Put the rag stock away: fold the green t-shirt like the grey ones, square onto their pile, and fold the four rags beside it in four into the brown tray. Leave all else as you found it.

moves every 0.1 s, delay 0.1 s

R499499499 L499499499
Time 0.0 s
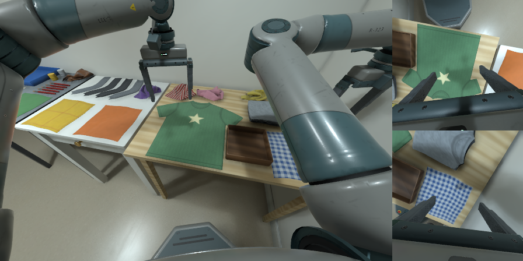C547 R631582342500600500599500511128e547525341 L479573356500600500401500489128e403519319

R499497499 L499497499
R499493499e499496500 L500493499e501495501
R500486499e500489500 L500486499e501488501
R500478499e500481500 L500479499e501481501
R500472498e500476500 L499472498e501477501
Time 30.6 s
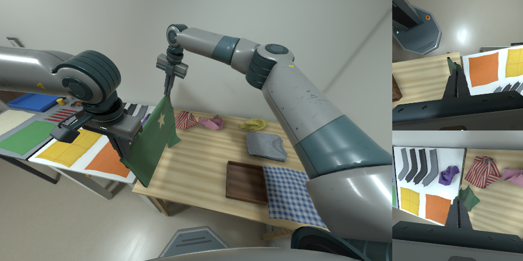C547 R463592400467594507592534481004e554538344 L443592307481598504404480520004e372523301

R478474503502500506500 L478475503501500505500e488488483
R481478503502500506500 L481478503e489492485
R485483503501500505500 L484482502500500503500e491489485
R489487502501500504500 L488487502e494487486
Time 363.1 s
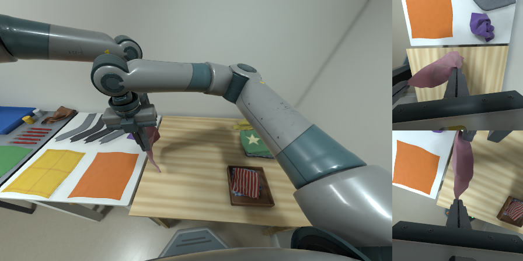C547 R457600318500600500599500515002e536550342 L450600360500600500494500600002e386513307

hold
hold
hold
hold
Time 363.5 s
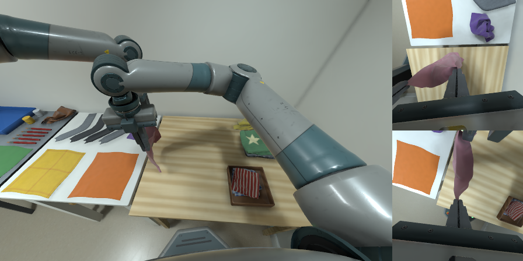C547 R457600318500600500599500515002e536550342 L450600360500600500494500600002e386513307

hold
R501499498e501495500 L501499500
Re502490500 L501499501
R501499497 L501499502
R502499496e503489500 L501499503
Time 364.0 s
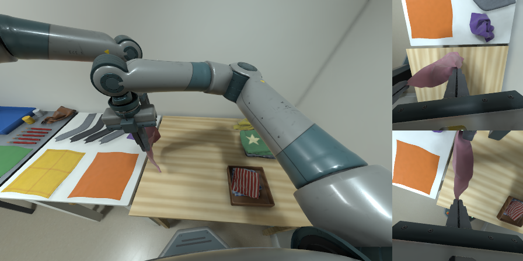C547 R457600318500600500599500515002e536548342 L450600360500600500494500600002e386513307

Re503491500 L500499503
L500499503
R501499498 L501499501
hold
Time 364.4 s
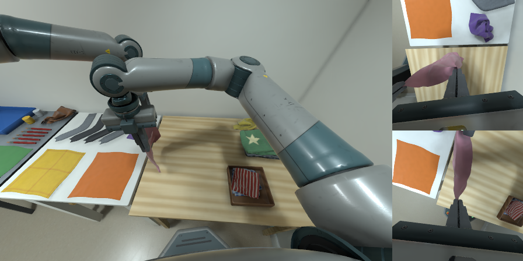C547 R457600317500600500599500515002e537545342 L450600361500600500494500600002e386513308

hold
hold
R500500497 L499502498
R498501495 L497505497501499500500
R495504492 L494511495
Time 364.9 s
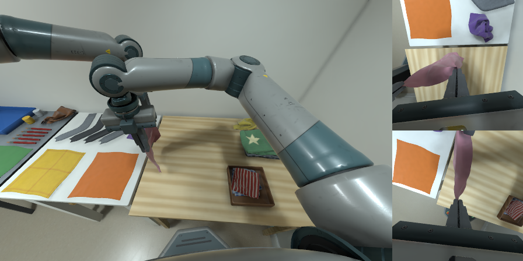C547 R456600317500600500599500515002e536545342 L450600362500600500494500600002e386514308

R493506490 L493515494
R494510490 L494520493
R497513491 L498523494500500501500
R506517495500501503500 L506525497500500504500
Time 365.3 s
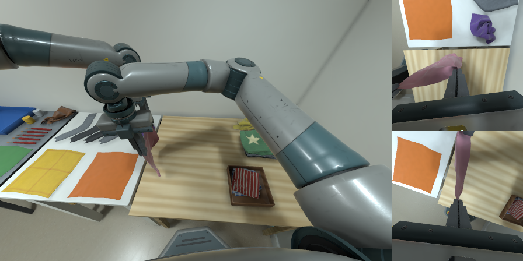C547 R454602314500600500599500515002e534546342 L447606360501600500493500600002e384516307

R516520499499501506500 L515524500499500507500
R525521502499501509500 L524522503499500510500
R530521503498500511500 L530520504499500511500
R531519503498500511500 L532517503499500511500
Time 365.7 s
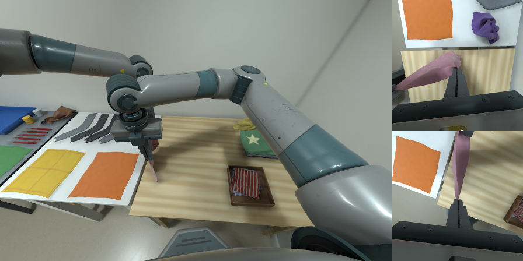C547 R459609314493600499599507514002e541552343 L452614360493600499493500600002e391519312

R531518503498500510500 L531515503499500510500
R530517503499500507500 L530514502499500508500
R530518503499500505500 L529515503500500506500
R529519503 L529516503500500503500
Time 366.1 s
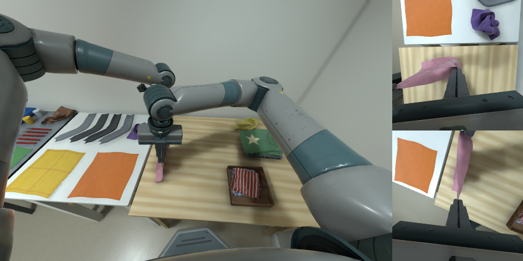C547 R469616315482598498597518514002e558561345 L462620361481598497493501600002e406520321

R529520503 L529518503
R529521503 L529519504
R529522504500500500500 L529520503
R528523503 L529521503e530517511
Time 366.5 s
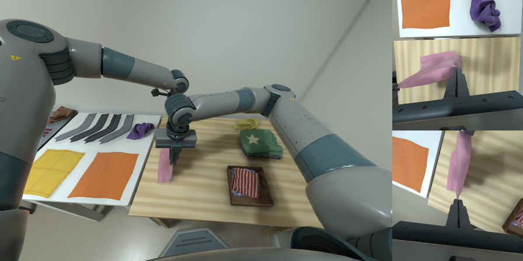C547 R479623316480598497597520514002e570567344 L472626363479598497493501600002e417524325

R528523503 L528521503
R528524503 L528522503
R528524503 L527522503
R527524503 L527522503
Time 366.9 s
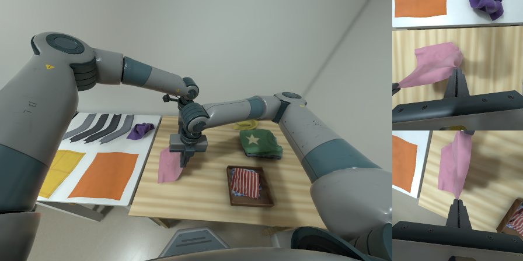C547 R488632318480598497597520514002e582573342 L481634364479598497493501600002e427530329

R526524503 L527522503
R526525503 L526523503
R526525503 L526523503
R526525502 L525524503
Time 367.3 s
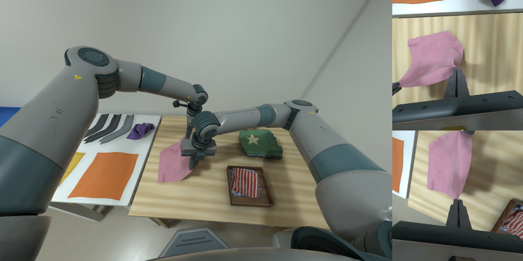C547 R497640319480598497597520514002e592578337 L491642366479598497493502600002e436537331

R525525503 L525523503
R525526503 L525524503
R525526503 L525523503
R525525503 L525523503
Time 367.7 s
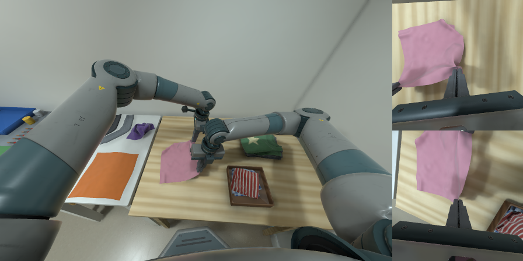C547 R506649321480598497597520514002e602583332 L499651367479598497493502600002e446545332

R526524503 L526522503
R525522503 L525520503
R525520503e526503484 L524518502
R521517502e522501487 L521515502
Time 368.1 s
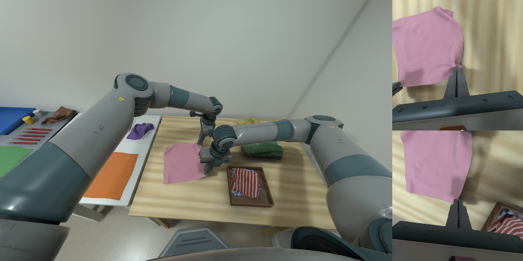C547 R515658322480598497597520514002e612586326 L508658369479598497493502600002e455553331

R517514502 L518512501
R512510501 L513508501
R509506500 L508505500
L504503500
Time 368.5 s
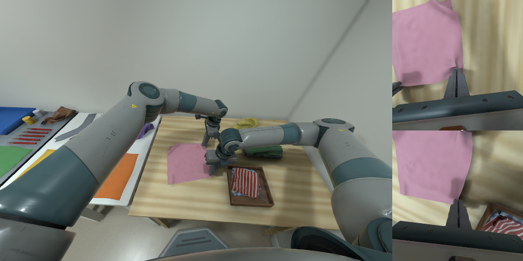C547 R521662323480598497597520514002e618587322 L514662369479598497493501600002e462558330

hold
hold
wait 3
R498499499 L498498499
L497498499
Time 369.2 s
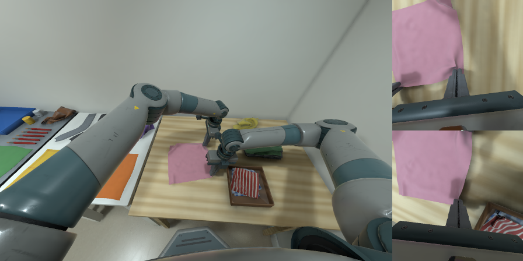C547 R522663323480598497597520514002e619587321 L515663370480598498493501600002e464560330

hold
R498499499
hold
hold
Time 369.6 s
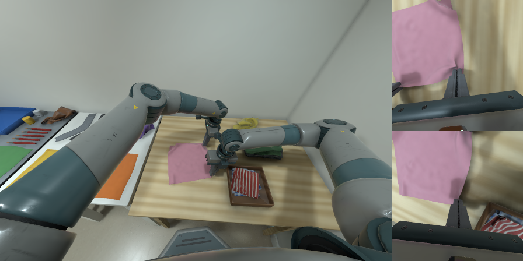C547 R521663323480598497597520514002e619587322 L514663370480598498493501600002e463559330

hold
hold
R499499499500500500524 L499499499500500500524
hold
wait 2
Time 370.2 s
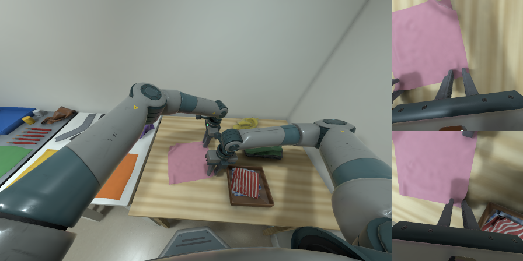C547 R521663323480598497597520514026e618587322 L514663370479598497493501600026e464559330

L499499498
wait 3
L499499499
hold
hold
R500498499501500500514 L500497499500500499514
R501495499501500499500 L500495499
R502491499501500498500 L500491499500500498500
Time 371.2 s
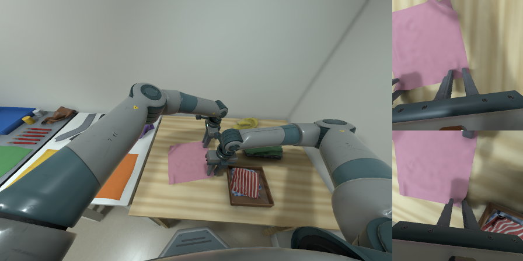C547 R521663323480598497597520514038e619587322 L514663370480598497493501600040e463559330

R502488499500500497500 L501487499501500497500
R502484498501500495500 L501483500501500495500
R502481498501500495500 L501481500501500494500
R503480497501500494500 L500480500500500494500
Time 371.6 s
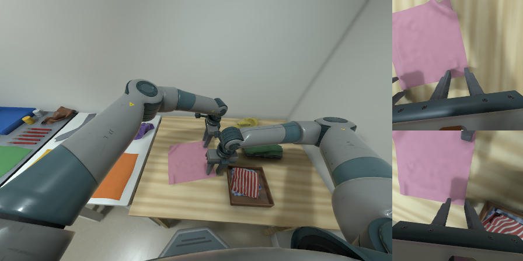C547 R522660323483598498597517514040e618585323 L515660370483598498494501600040e461556330

R503480498501500494500 L500479500500500494500
R500481497501500494500 L499480499500502494500
R498482497501500495500 L497481499501504495500
R495484497501500495500 L494483499500508495500
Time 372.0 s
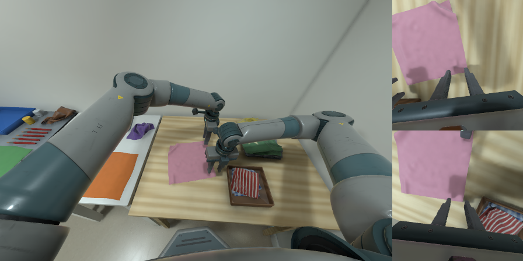C547 R523653322489599499598511514040e615581326 L515653370490599498494501600040e455552331

R494485496500500495500 L492484499500512496500
R491486496500499496500 L490486499499516496500
R490486496500500496500 L488486499500518496500
R489487496501500497500 L487487499499520496500
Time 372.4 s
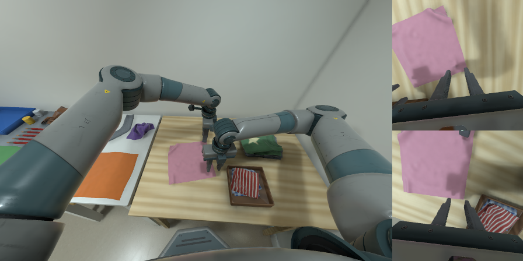C547 R522648322495600500599505515040e609578330 L513648370495600500507501600040e448548332

R488488497501500497500 L486488499500522497500
R487490496 L485490499500523498500
R487492496500500498500 L486491499500523498500
R488493496 L486493499500522498500
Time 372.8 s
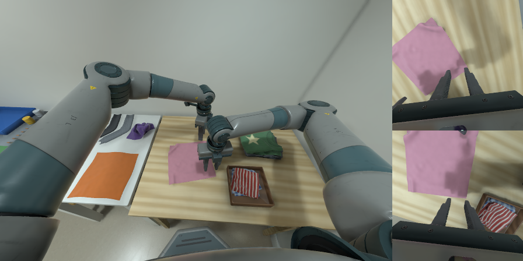C547 R518644321498600500599502515040e603576334 L509644370498600500531500595040e440545332

R489494496500500498500 L487494499500521499500
R489496496 L488496498500520500500
R489497496e488496506 L489496498500519500500
R489497496 L489497498500518500500
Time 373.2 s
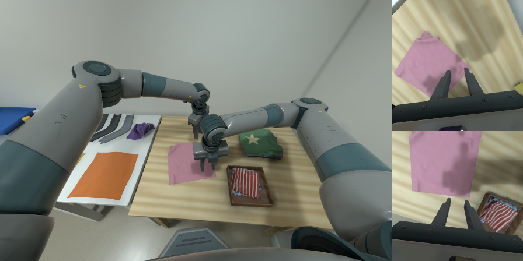C547 R514642320500600500599500515040e597575337 L505642370500600500554500584040e435545332

R489497496 L489497498500518500500
R489498495 L490498498500518500500
R489498495 L490498498500518500500
R489498495 L490498498500518500500
